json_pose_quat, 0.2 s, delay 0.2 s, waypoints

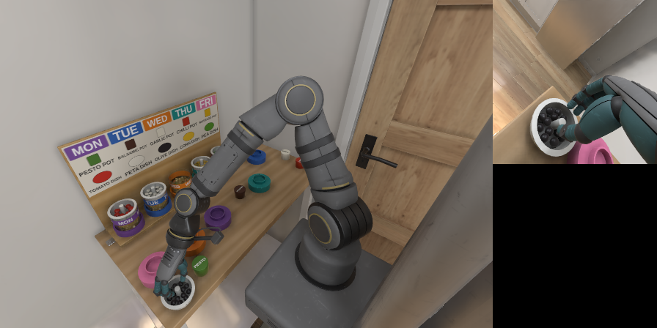R 312 276 937, 1 0 -100, -9 100 0, 26, tips 13 20 105, 18 59 105, 3 59 106. Base. Camera 2 372 1486, 53 -62 -58, -77 -64 -2
{"arm": {"position": [0.312, 0.276, 0.937], "rotation": [0.003, -0.045, 0.999, -0.002], "gripper": 0.026, "thumb": [0.013, 0.020, 0.105], "index": [0.018, 0.059, 0.105], "middle": [0.003, 0.059, 0.106]}, "base": [0.000, 0.000, 0.000]}

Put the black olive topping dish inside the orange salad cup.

{"arm": {"position": [0.313, 0.276, 0.911], "gripper": 0.008, "thumb": [0.013, 0.029, 0.105], "index": [0.018, 0.048, 0.106], "middle": [0.004, 0.048, 0.106]}}
